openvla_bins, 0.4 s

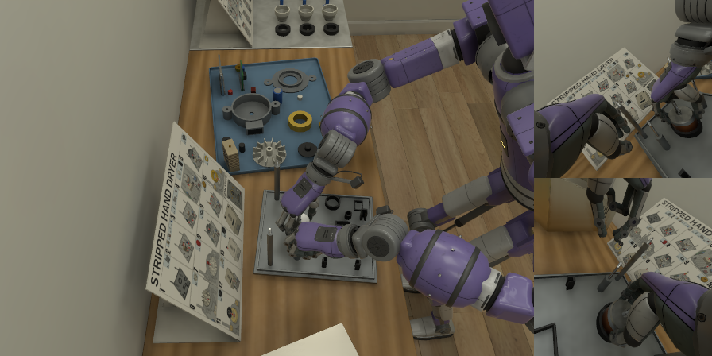R 79 111 1169, 0 62 79, -82 45 -35, 48, tips 15 15 124, 24 77 125, 6 78 126, -10 43 56. L 79 160 1021, -23 54 81, 91 41 -1, 12, tips 15 -33 125, 23 -60 126, 6 -61 125, -10 -40 66. Base. Camera 1027, -1 -63 -78

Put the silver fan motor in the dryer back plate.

128 129 129 128 128 128 142 127 101 134 129 144 130 128 144 131 128 128 128 128 128 128 128 128 128 33 128 128 128 128 128 128 128 128 128 128 128 128 128 128 128
